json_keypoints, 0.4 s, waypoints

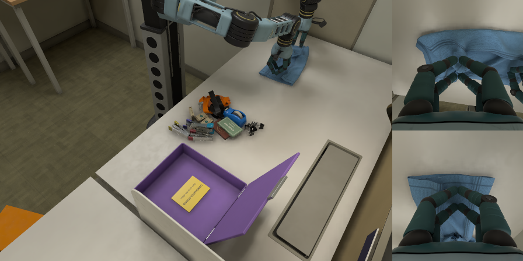R 451 40 779, 0 0 -100, -100 7 0, 0, tips 19 -6 131, 19 7 130, -19 7 130, -19 -6 130. L 490 211 827, 2 2 -100, 0 -100 -2, 1, tips 19 9 130, 19 -8 130, -19 -8 130, -19 8 130. Base. Camera 586 -1025 1563, -29 57 -77, 89 45 0
{"right": {"points": [450.8, 39.5, 898.6, 461.2, 38.9, 778.6, 441.3, 40.2, 778.6], "thumb": [18.6, -6.0, 130.6], "index": [18.6, 7.1, 130.3], "middle": [-18.6, 6.8, 130.1], "ring": [-18.6, -6.4, 130.1]}, "left": {"points": [487.5, 209.3, 947.1, 489.8, 200.8, 826.9, 489.8, 221.5, 827.3], "thumb": [18.6, 9.3, 129.8], "index": [18.6, -7.6, 129.8], "middle": [-18.6, -8.0, 129.6], "ring": [-18.6, 8.5, 129.6]}, "base": [0.0, 0.0, 0.000]}

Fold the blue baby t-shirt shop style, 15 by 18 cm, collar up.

{"right": {"points": [450.9, 39.5, 898.4, 461.4, 39.0, 778.5, 441.4, 40.3, 778.4], "thumb": [18.7, -3.8, 129.7], "index": [18.6, 2.7, 129.1], "middle": [-18.6, 3.6, 128.5], "ring": [-18.6, -3.2, 128.6]}, "left": {"points": [539.6, 220.6, 970.6, 545.8, 207.1, 849.9, 545.7, 246.7, 851.9], "thumb": [18.7, 17.1, 130.9], "index": [18.6, -18.1, 130.9], "middle": [-18.6, -18.0, 131.1], "ring": [-18.6, 17.2, 130.3]}, "base": [0.0, -0.1, 0.000]}
